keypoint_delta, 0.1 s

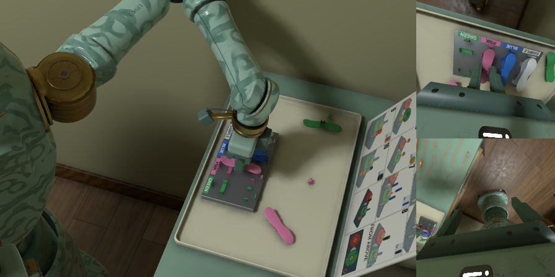R -288 819 336, 0 100 0, -88 0 -48, 110. L 66 1039 752, -7 100 1, 31 1 95, 18. Base. Camera 1096, 0 79 62, 100 0 0

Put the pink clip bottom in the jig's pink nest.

L499506499499501497502501506 B500500500
